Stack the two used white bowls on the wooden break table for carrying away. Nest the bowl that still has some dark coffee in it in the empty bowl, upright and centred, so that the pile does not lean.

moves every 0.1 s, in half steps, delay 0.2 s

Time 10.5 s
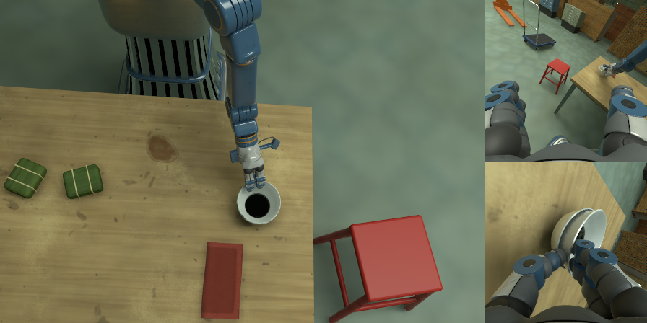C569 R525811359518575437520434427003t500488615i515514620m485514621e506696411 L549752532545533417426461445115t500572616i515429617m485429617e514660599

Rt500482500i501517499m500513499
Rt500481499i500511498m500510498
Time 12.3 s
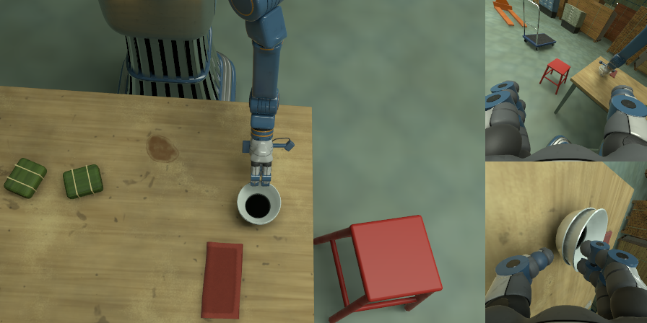C569 R530811362498575434497434425033t500472616i515527617m485527617e520697423 L549752532545533417426461445115t500572616i515429617m485429617e514660599

R502512501
hold
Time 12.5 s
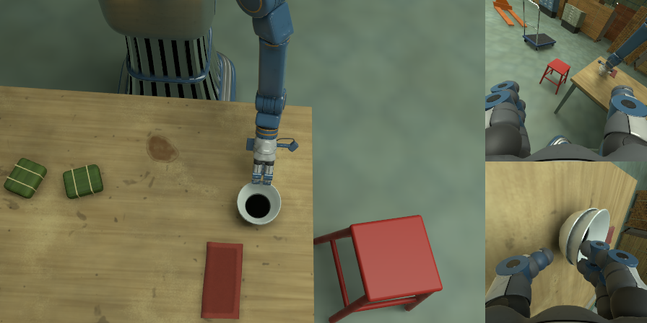C569 R531812364494575434493434425033t500472616i515527617m485527617e523699426 L549752532545533417426461445115t500572616i515429617m485429617e514660599

hold
Ri501500500
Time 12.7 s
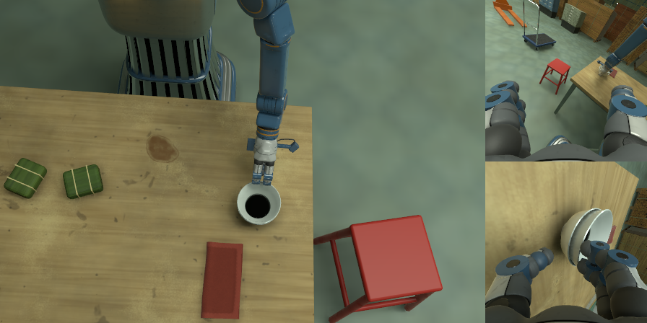C569 R531813364493575434492434425033t500472616i515527617m485527617e523700426 L549752532545533417426461445115t500572616i515429617m485429617e514660599

hold
R500498500t500497500i501502501m500503500
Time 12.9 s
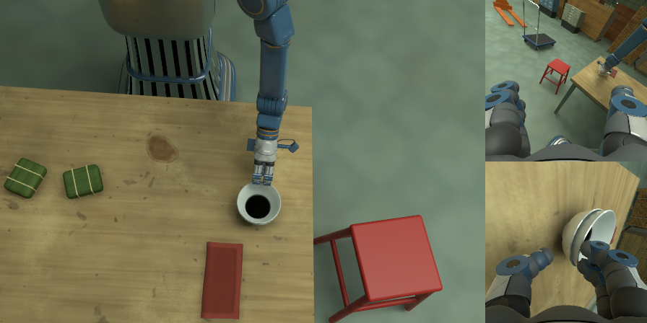C569 R531813364493575434492434425033t500472616i515527617m485527617e523701426 L549752532545533417426461445115t500572616i515429617m485429617e514660599

R499488504t500491500i501509500m500509500
R501472510t500486500i500515500m500514500
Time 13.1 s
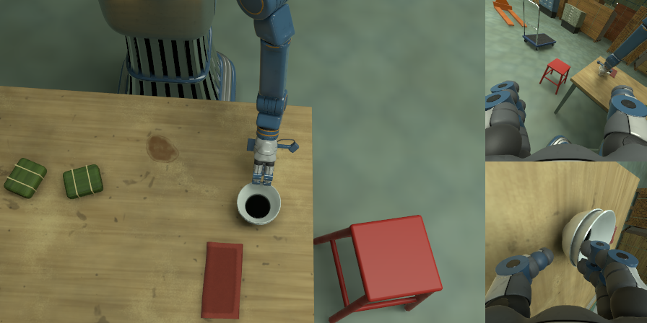C569 R531813364493575434492434425033t500472616i515527617m485527617e523701426 L549752532545533417426461445115t500572616i515429617m485429617e514660599

R501454517t500482500i500518500m500518500
R503438525
